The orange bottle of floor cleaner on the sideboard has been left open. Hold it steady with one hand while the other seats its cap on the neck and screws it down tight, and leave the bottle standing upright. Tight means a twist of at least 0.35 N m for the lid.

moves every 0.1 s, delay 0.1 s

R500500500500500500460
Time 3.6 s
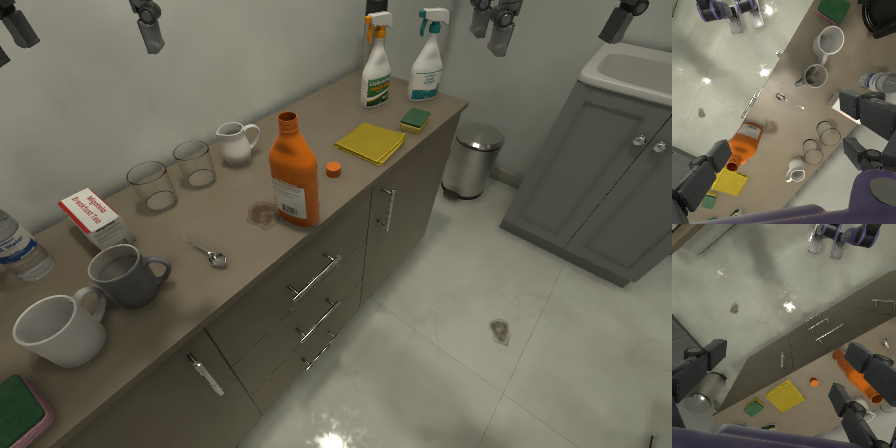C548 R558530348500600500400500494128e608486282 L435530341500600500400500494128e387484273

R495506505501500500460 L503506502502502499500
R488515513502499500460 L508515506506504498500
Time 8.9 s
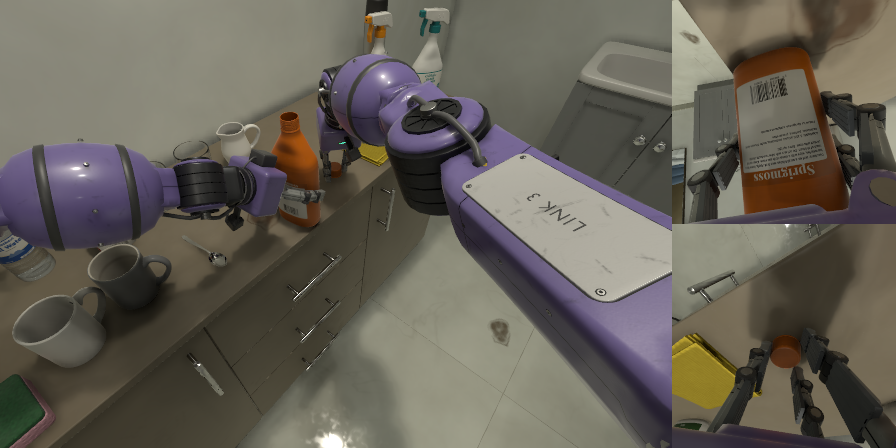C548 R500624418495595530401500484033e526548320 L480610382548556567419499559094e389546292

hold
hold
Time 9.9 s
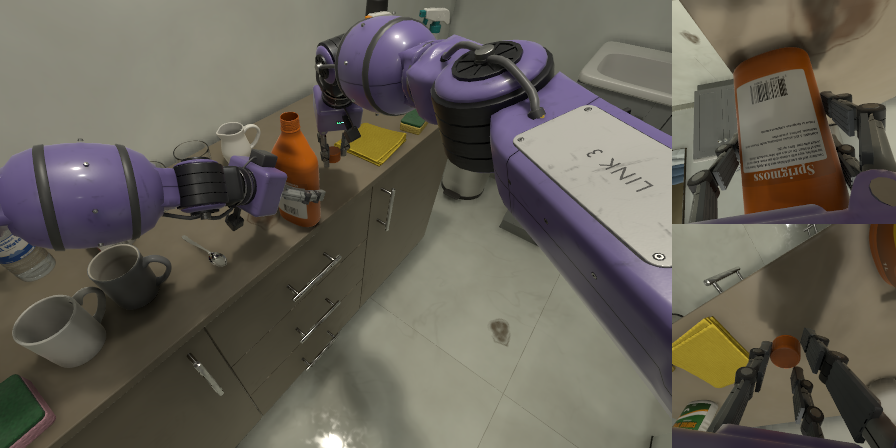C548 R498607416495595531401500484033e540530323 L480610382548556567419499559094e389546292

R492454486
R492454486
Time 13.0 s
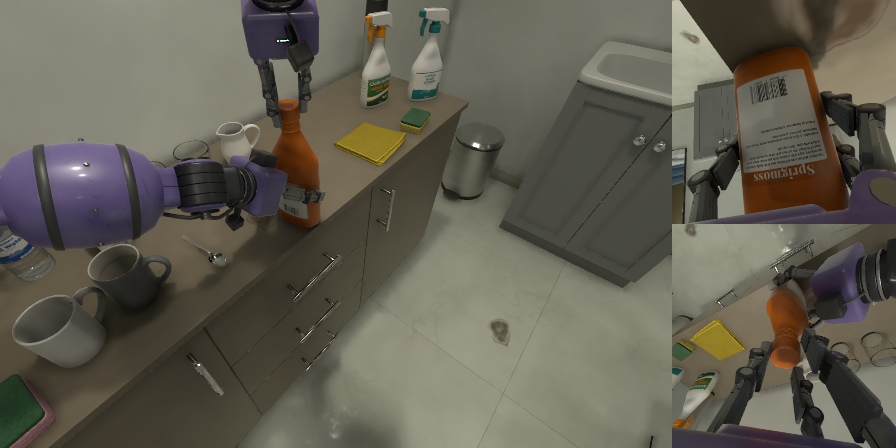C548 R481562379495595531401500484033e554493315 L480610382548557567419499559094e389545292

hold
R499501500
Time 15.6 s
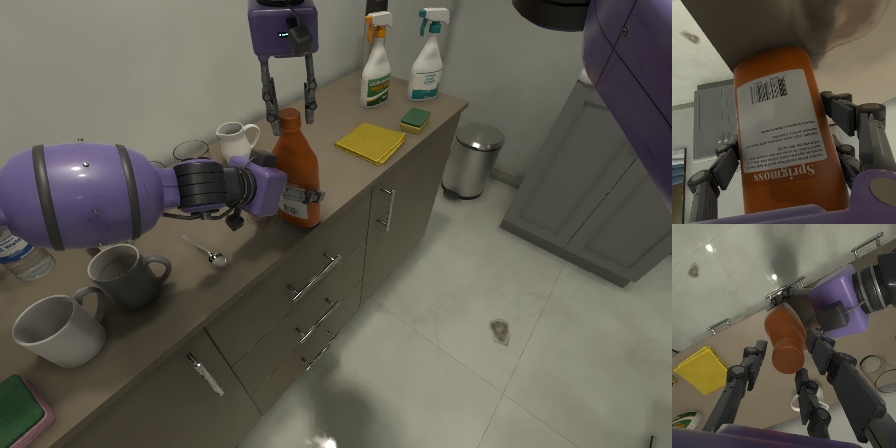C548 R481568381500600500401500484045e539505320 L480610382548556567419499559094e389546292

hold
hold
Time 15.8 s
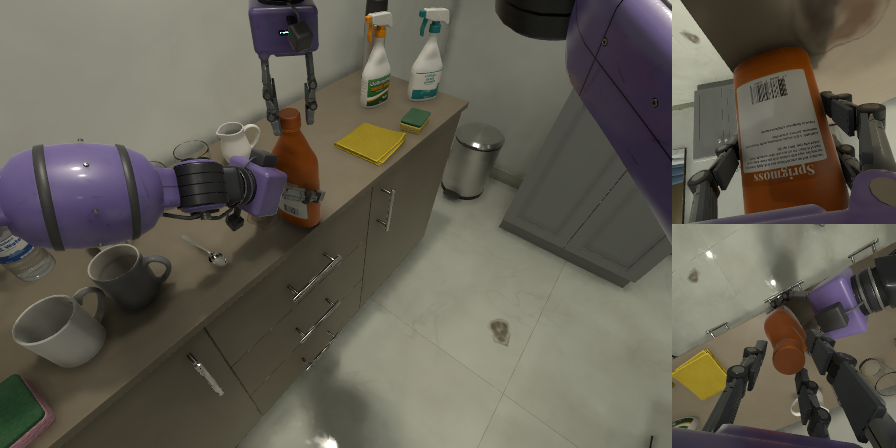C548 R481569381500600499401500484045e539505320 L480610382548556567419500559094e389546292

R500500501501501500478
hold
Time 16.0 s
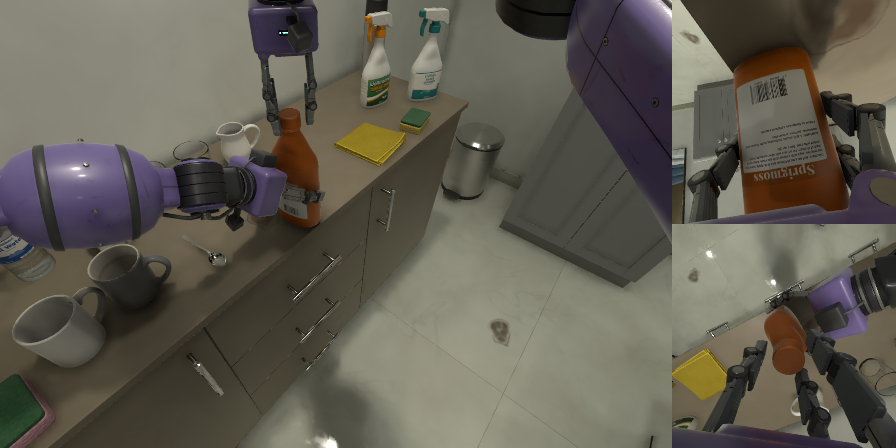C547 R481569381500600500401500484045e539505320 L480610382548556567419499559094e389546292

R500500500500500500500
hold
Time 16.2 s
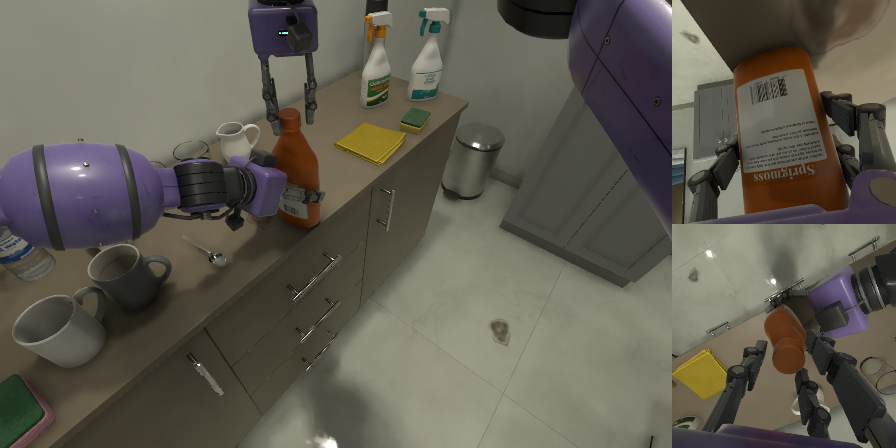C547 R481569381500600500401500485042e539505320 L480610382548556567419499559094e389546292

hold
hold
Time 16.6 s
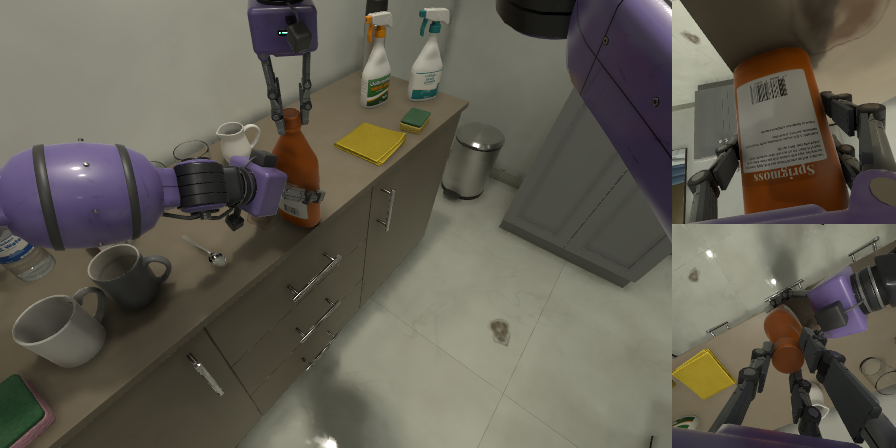C548 R481569381500600500401500484029e539505320 L480610382548556567419499559094e389545292

R501502500500504500500
R501502499500523500500
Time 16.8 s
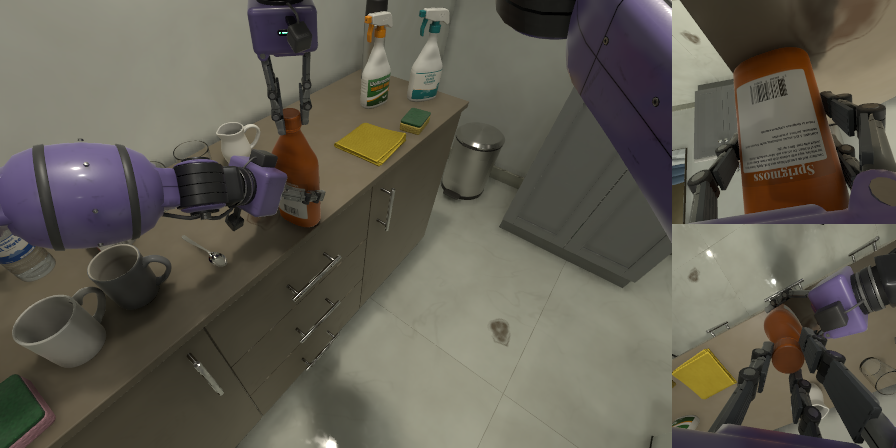C547 R481569381500600500401500485029e539505320 L480610382548556567419499559094e389545292

R500502498500543500500e499494499
R500502498500552500500
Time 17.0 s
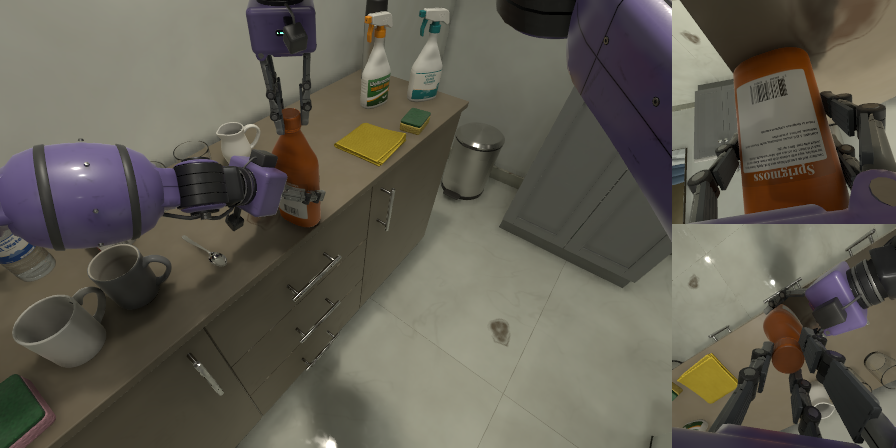C547 R481569381500600500400500508029e539504319 L480610382548556567419499559094e389546292

R500502498500554500500
R500502498499554500500
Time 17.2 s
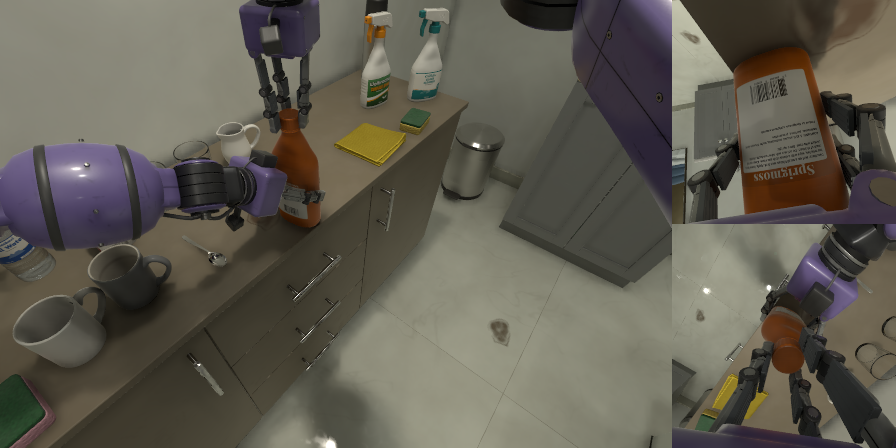C547 R481569381500600500411500546029e538503319 L480611382548556567419499559094e389546292

R499502498500554500500e496491497
R499502499500555500500
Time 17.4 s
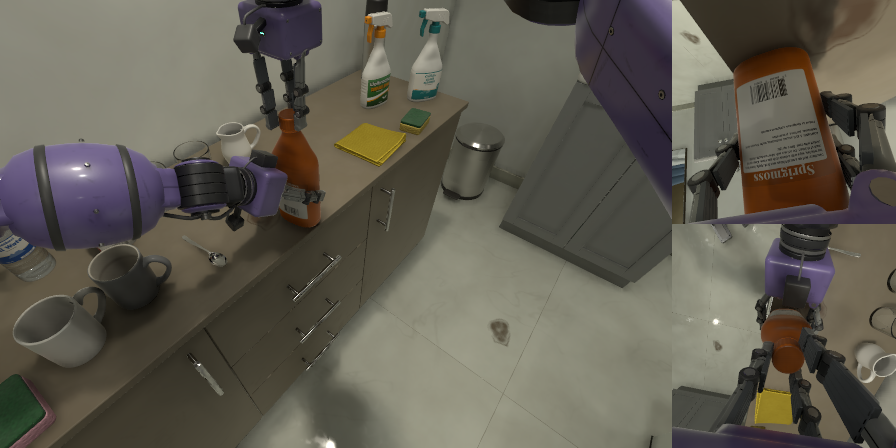C547 R480569380500600500430500571029e538502319 L480611382548556567419499559094e389546292

R499502499500555500500
R499502500500554500500
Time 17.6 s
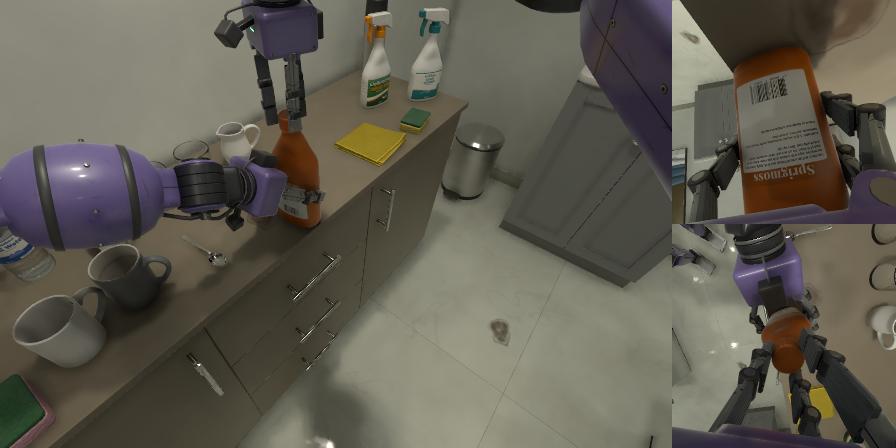C547 R480569380500600500464500593029e537500318 L480610382548556567419499559094e389546292

R499502500500554500500
R499502501500554500500
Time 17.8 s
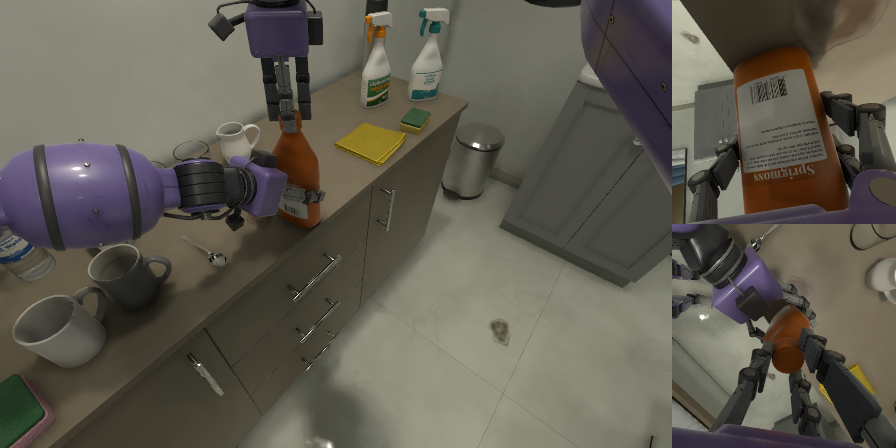C547 R479569380500600500514500599029e536499317 L480610382548556567419499559094e389546292

R499502501500554500500e491493497
R499502501500555500500
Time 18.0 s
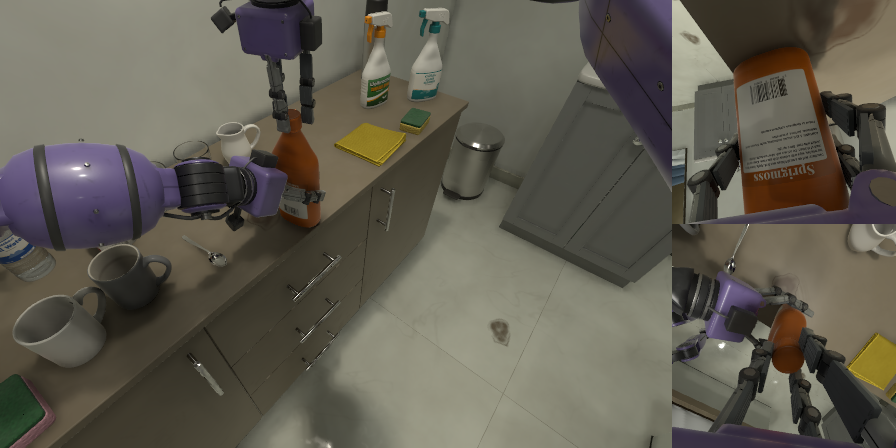C547 R479569380500600500552500585028e534497317 L480610382548556567419499559094e389546292

R499502501500555500500
R500502502500554500500
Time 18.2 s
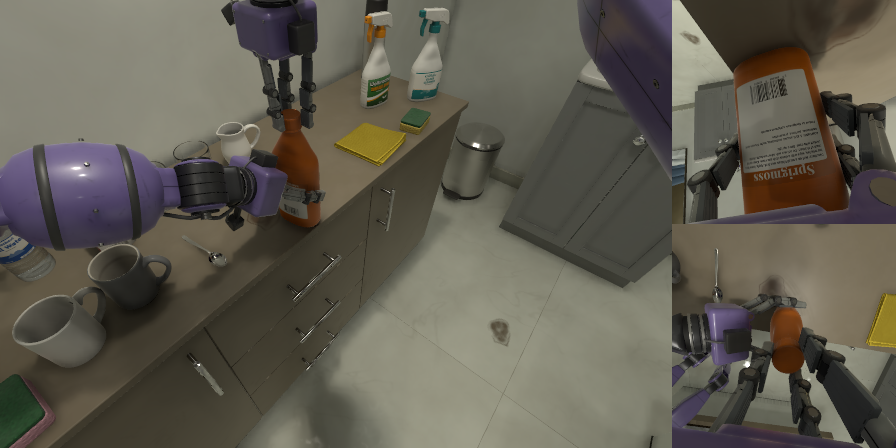C547 R479569380500600500582500557028e532496316 L480610382548556567419499559094e389546292

R500502502500554500500
R501502502500554500500
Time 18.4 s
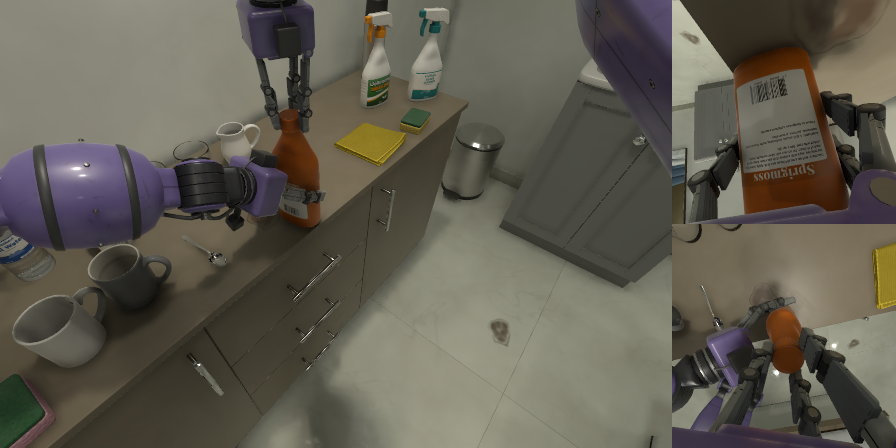C547 R478569381500600500596500530028e532496316 L480610382548556567419499559094e389546292

R501502502500554500500
R501502502499554500500
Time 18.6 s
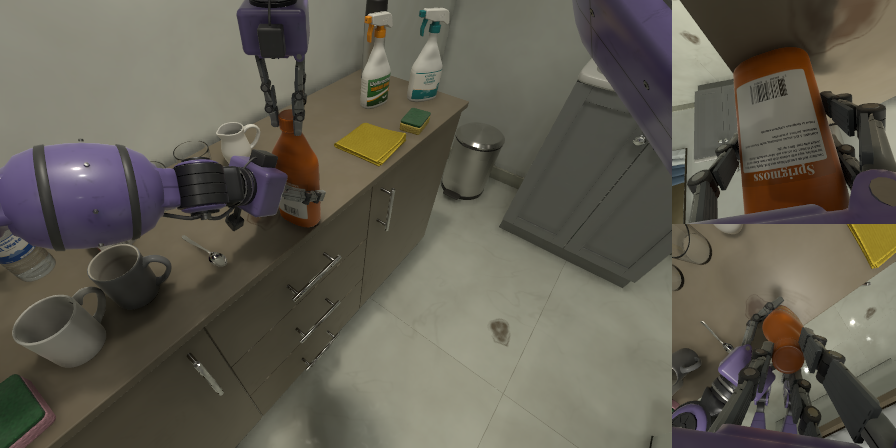C547 R478569381500600500599500489028e530495316 L480610382548556567419499559094e389546292

R502502501499554500500
R502502501500555500500e500499500
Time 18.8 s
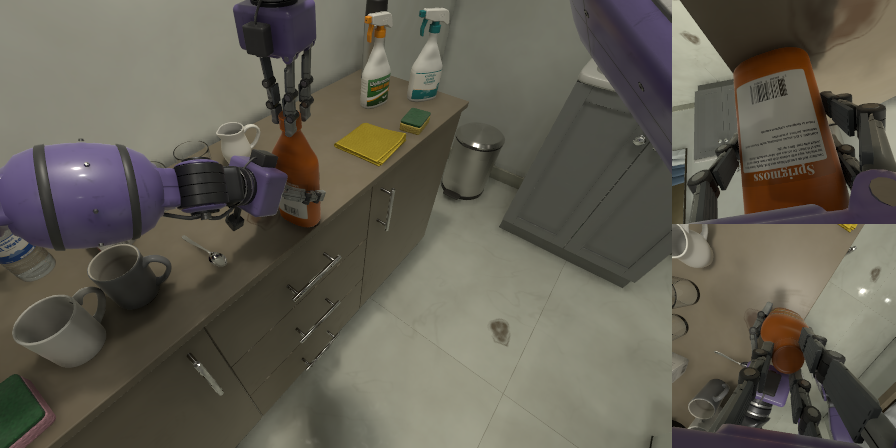C547 R479569382500600500581500442028e528495315 L480610382548556567419499559094e389545292

R502502500500555500500
R503502500499554500500e502501500
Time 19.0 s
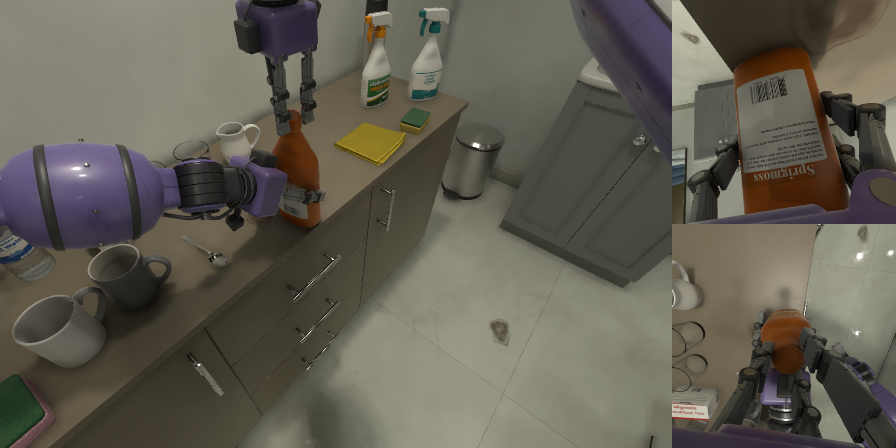C547 R479569382500600500551500414028e528494315 L480610382548556567419499559094e389546292

R503502500499551500500e505503501
R502502500499533500500
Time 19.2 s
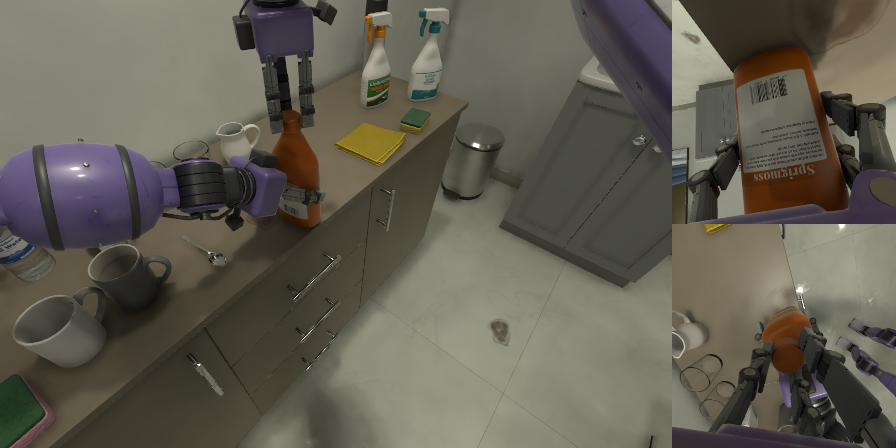C547 R479569382500600500524500403029e529494315 L480610382549556566420499560094e389545292

R501501500500514500500
hold
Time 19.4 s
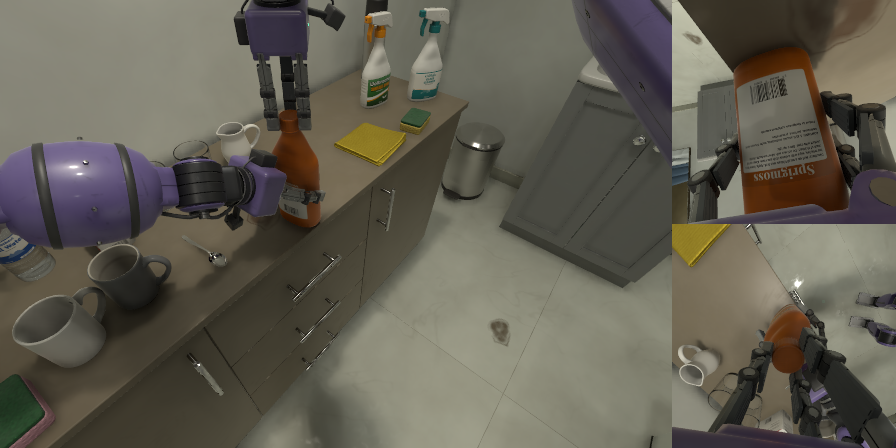C548 R480569382500600500497500400029e529495315 L480610382549556566420499560094e389545292

R501501499499502500494
hold
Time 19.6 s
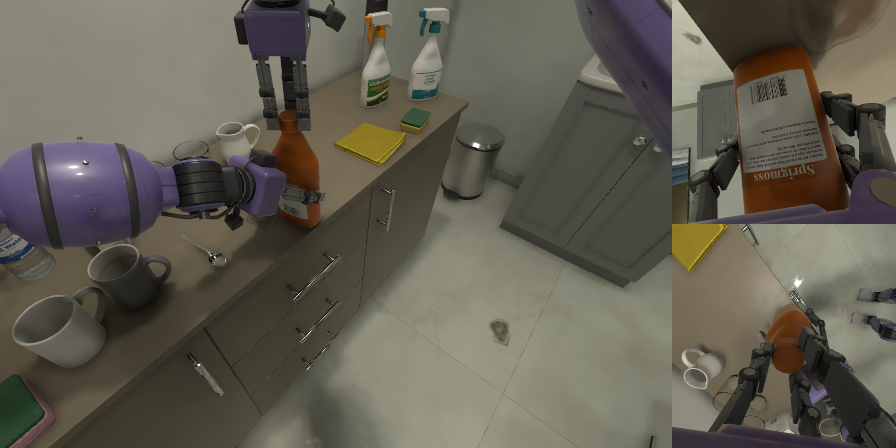C547 R480569382500600501496501400028e530495315 L480610382549556566420499560094e389545292

hold
R501502499499518499500
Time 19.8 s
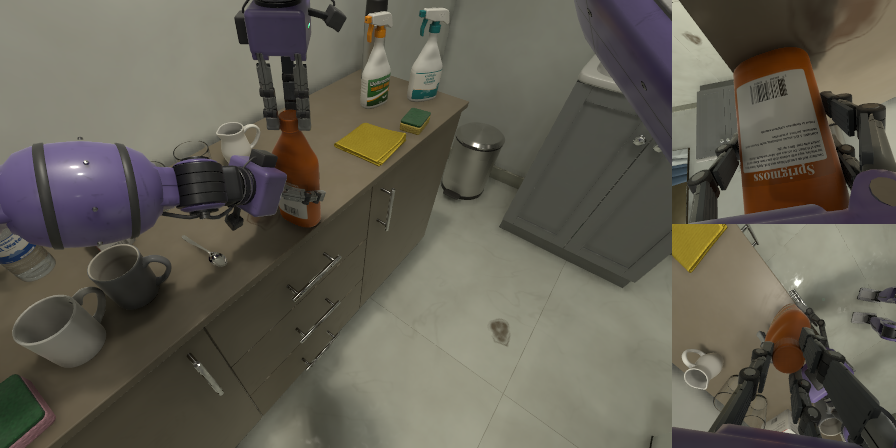C548 R480569382499600500496500400028e530495315 L480610382549556566420499560094e389545292

R502502499499531499500
R502501499499524500500
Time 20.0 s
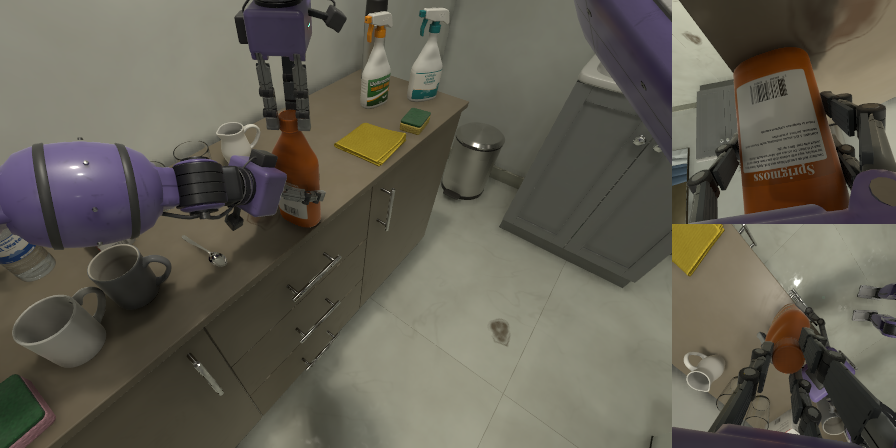C547 R480569382500600501480501402030e529494315 L480610382550556566420499561094e389544292

hold
hold
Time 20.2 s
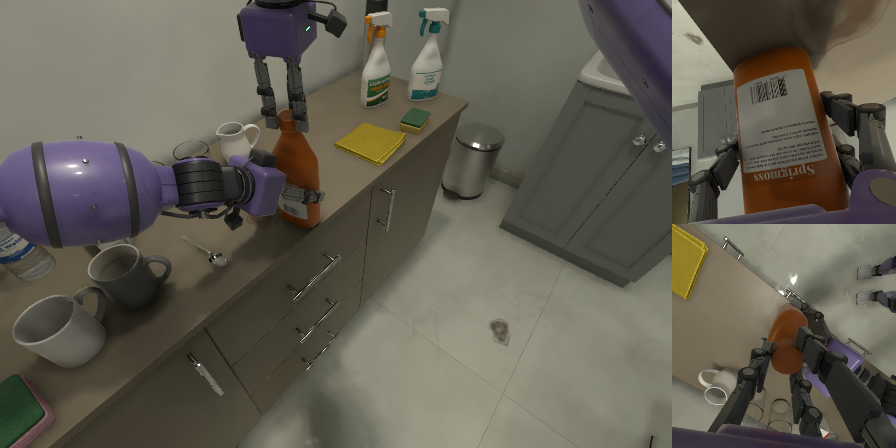C547 R480570382499600501468500405030e529494315 L480610382550557566420499561094e389544292

hold
R500501500500502499528
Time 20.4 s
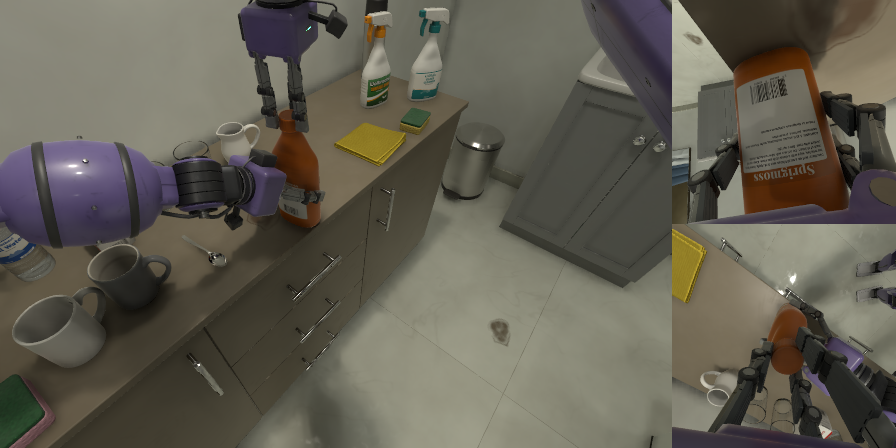C547 R480570382500600500468500405029e529494315 L480610382550556566420499560094e389545292

hold
R500501500499503500500
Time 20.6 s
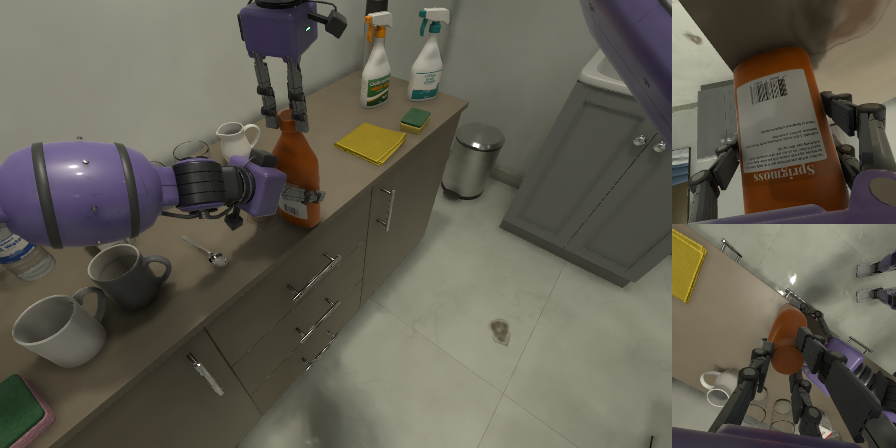C547 R480570382500600501468501405029e529494315 L480610382550556566420499560094e389545292

hold
hold
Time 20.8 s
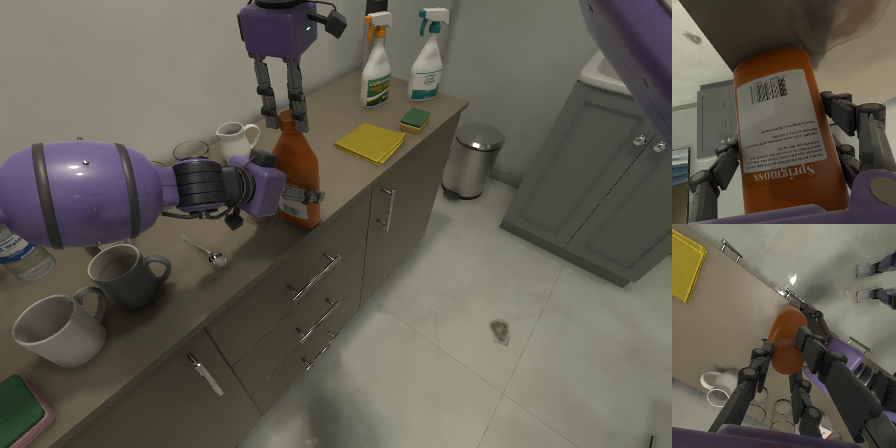C547 R480570382500600500467500406032e529494315 L480610382549556566420499560094e389545292

hold
hold
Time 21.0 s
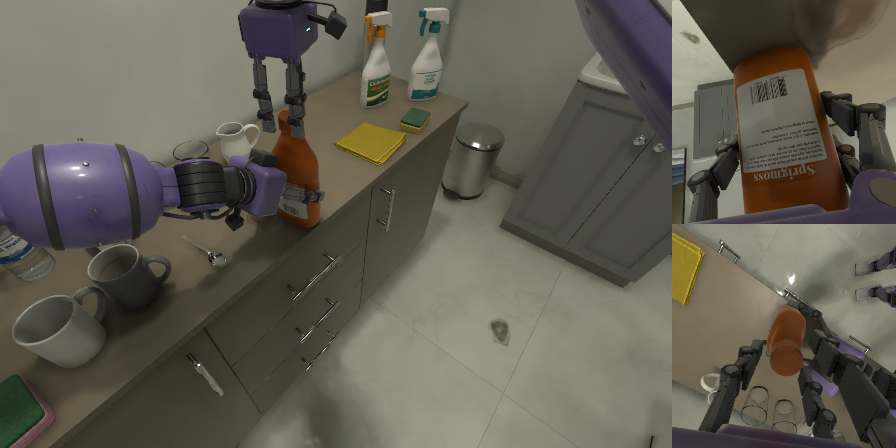C547 R480570382500600500465500406059e529494315 L480610382548556567419499559094e389546292

hold
R500491500 L500500500500500500534
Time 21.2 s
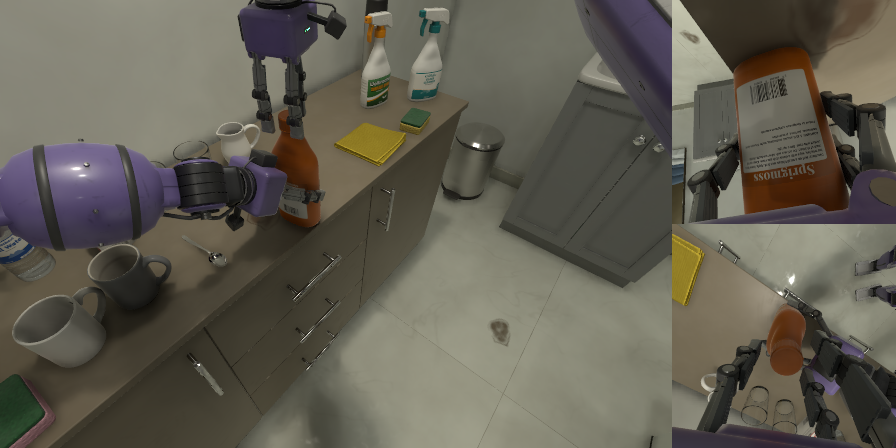C547 R480570382500600500465500406059e529494315 L480610382548556567419499559094e389546292

R501481499
R504471491
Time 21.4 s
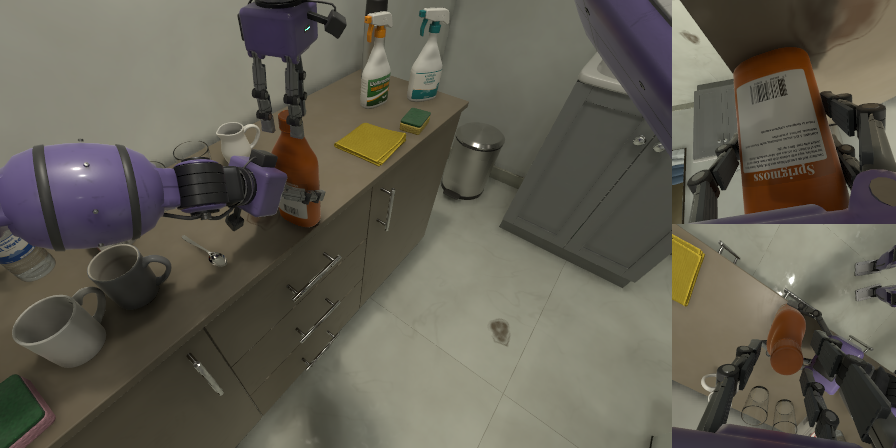C548 R480567382500600500465500406059e529492314 L480610382548556567419499559094e389546292

R509468480
R514474468 L499498498
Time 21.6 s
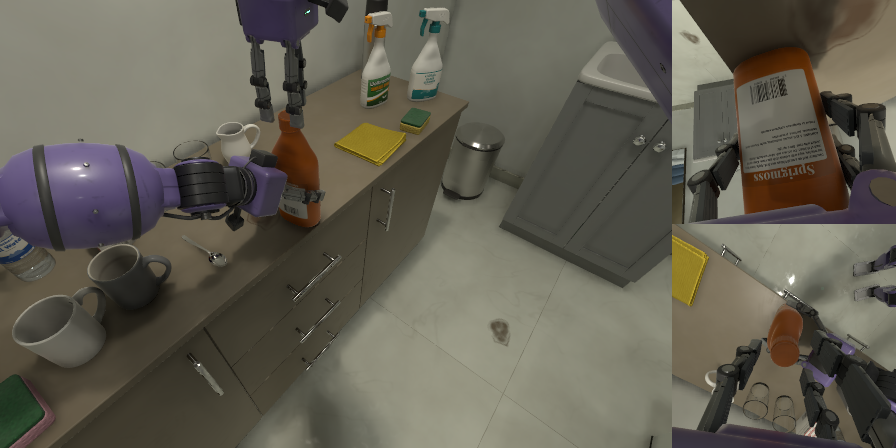C548 R481563380500600500465500406059e530490313 L480610382548556567419499559094e389546292

R517484461e539468485 L498496495
R516490465e535478488 L494491490
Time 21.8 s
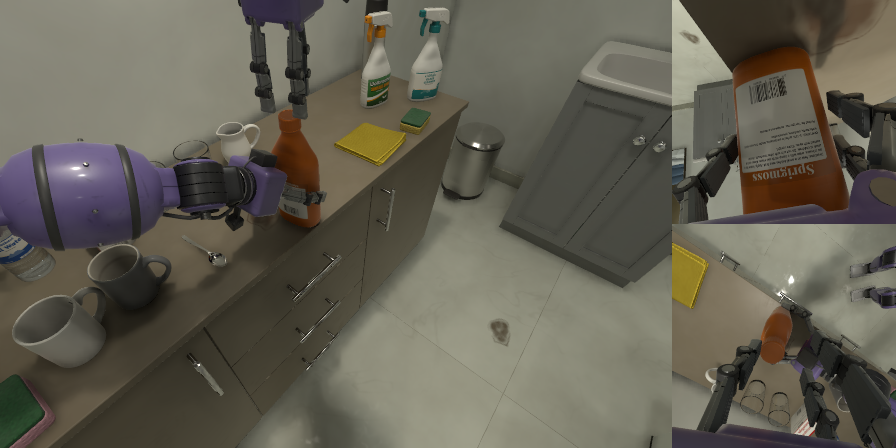C548 R485556372500600500465500406059e541478308 L480610382548556567419499559125e388545291

R511493475 L490486485
R505497487 L484479479
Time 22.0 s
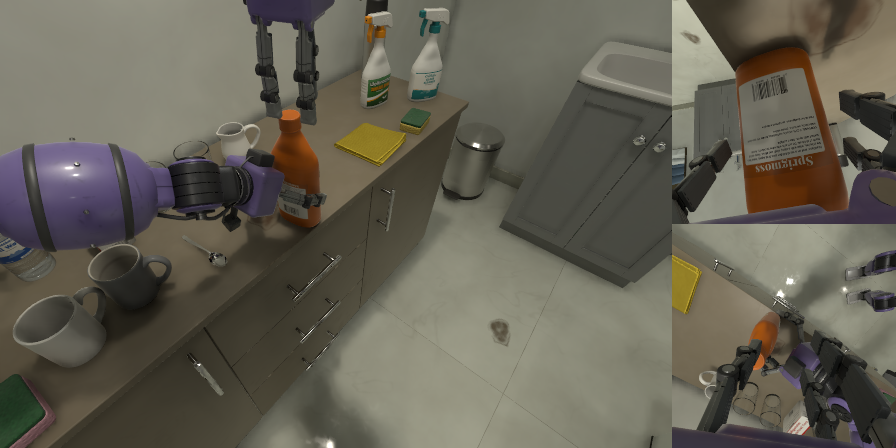C547 R488554365500600501465501406059e547474305 L478607379548556567419499559128e385543288

L480474474
L479472472
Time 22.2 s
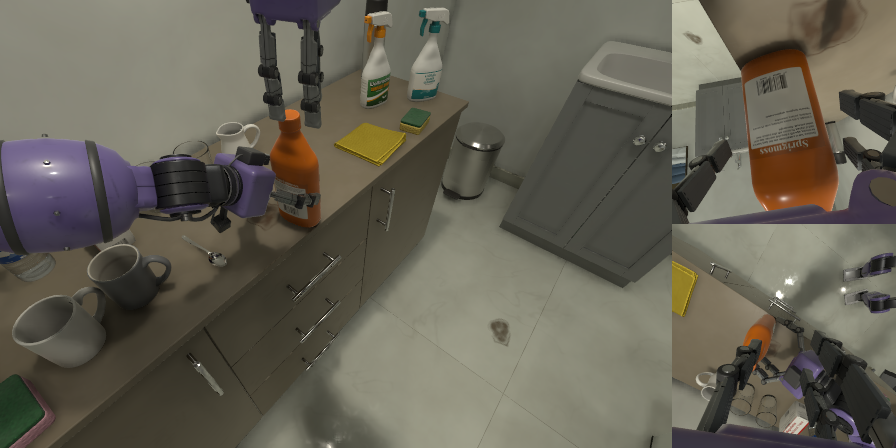C548 R488553362500600501465501406059e548473305 L475604376548556567419499558128e382541286

L481473473
L485478478
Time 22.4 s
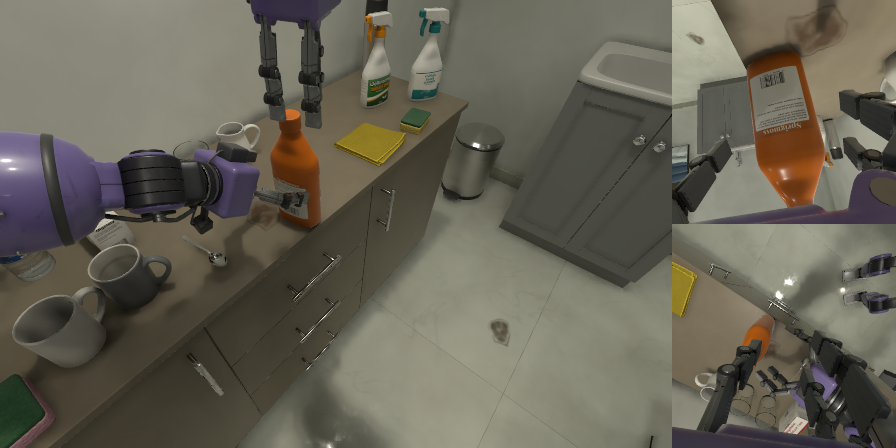C548 R489553362500600500465500406059e548474305 L469596368548556567419499558128e375533277

L489484484
L495492492
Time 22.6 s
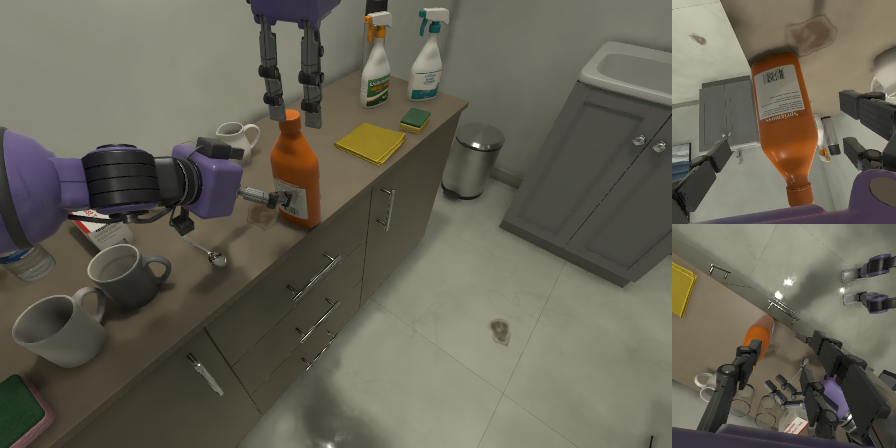C547 R488553362500600500465500406059e547474305 L466592364548556567419499558128e372529273

hold
hold
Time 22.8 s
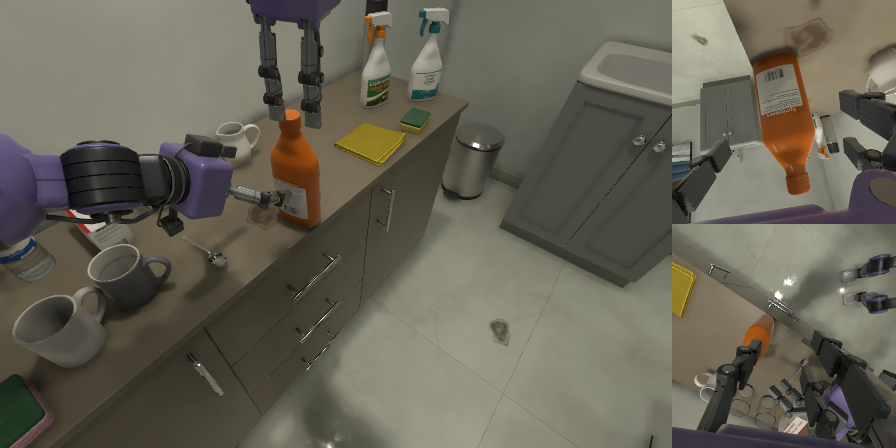C547 R488553362500600500465500406059e547474305 L466590362548556567419499559128e372529273

R501500500
hold
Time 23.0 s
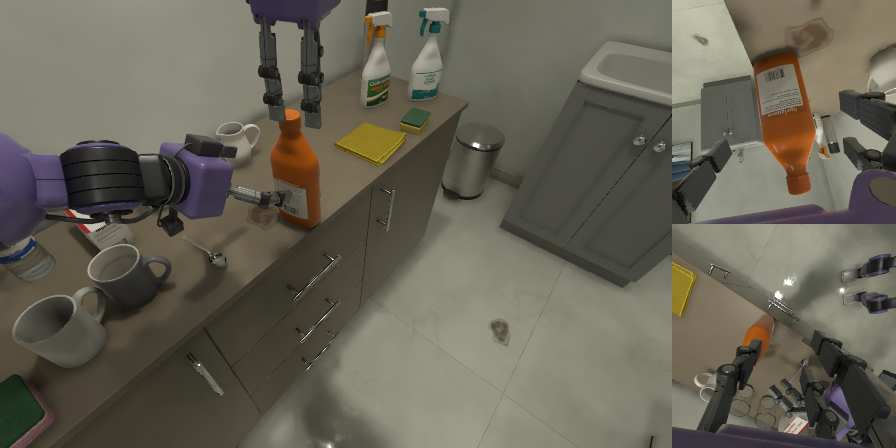C548 R488553362500600500465500406059e547474305 L466590362548556567419499559128e372529273

hold
hold
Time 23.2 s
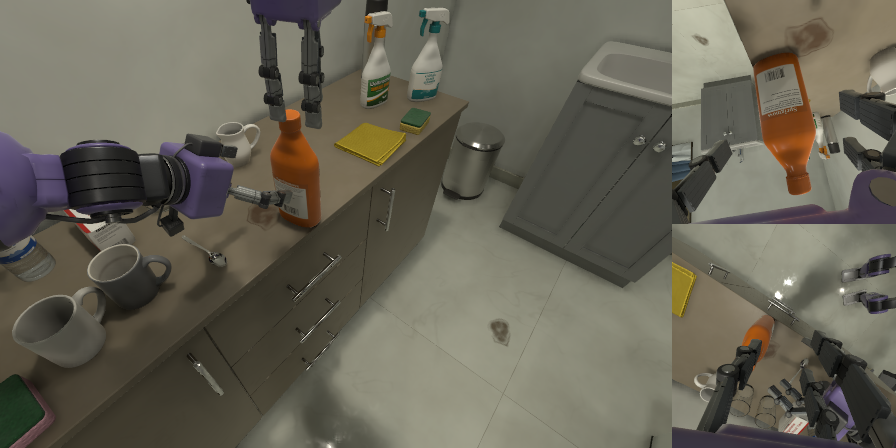C547 R489553362500600500465500406059e548474305 L466590362548556567419499559128e372529273

L500500500
hold
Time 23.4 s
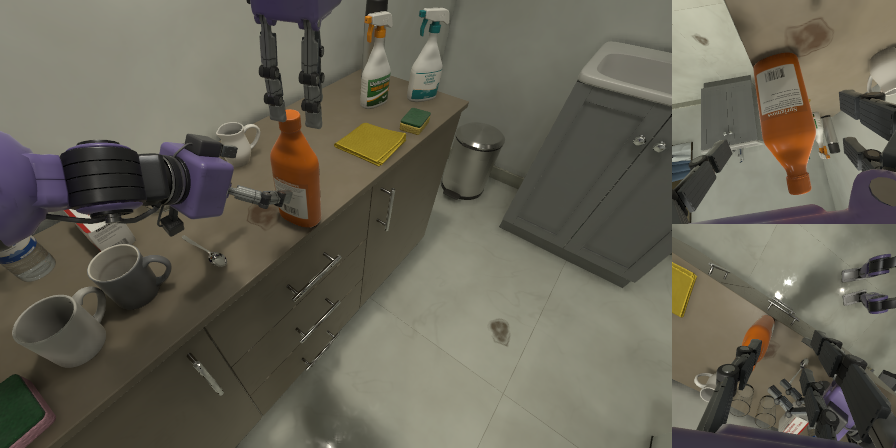C548 R489553362500600500465500406059e548474305 L466591362548556567419499559128e372529273

hold
hold
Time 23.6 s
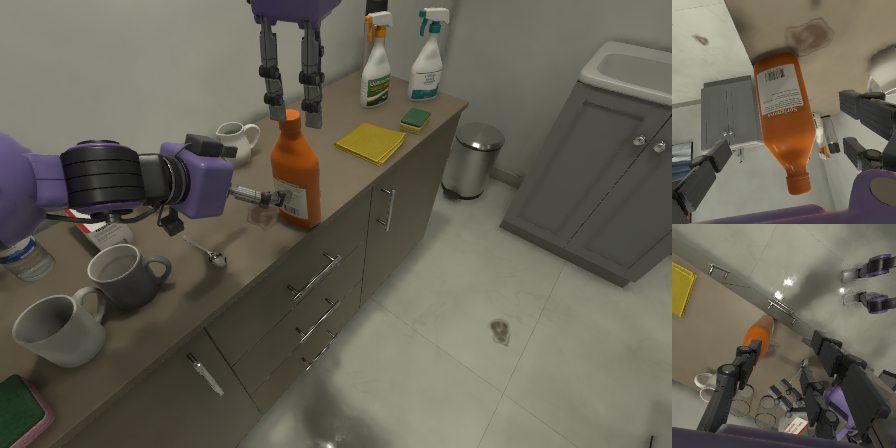C548 R489553362500600500465500406059e548474305 L466590362548556567419499559128e372528273

hold
hold
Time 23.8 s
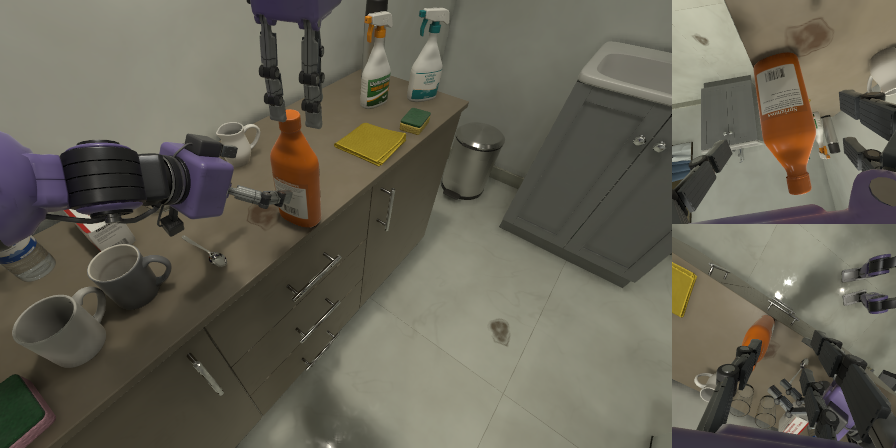C547 R489553362500600500465500406059e548474305 L466590362548556567419499559128e372529273

done
